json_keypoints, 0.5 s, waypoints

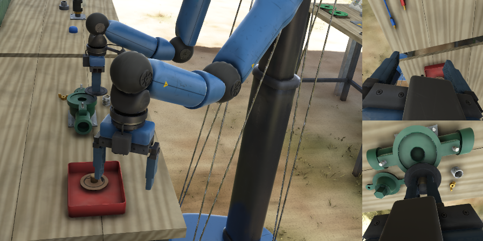R 458 -250 128, 2 0 -100, -26 -97 0, 20. L 628 458 269, 3 1 -100, 78 -62 1, 94. Camera 910 1146 810, -44 -76 -48, -89 45 9
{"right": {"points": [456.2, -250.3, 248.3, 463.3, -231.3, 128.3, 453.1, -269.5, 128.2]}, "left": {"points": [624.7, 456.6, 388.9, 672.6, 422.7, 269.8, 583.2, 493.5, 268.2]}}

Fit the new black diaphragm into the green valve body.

{"right": {"points": [506.1, -261.2, 229.4, 508.6, -251.7, 109.4, 503.4, -271.0, 109.4]}, "left": {"points": [624.7, 456.7, 388.9, 672.5, 422.8, 269.7, 583.2, 493.5, 268.2]}}
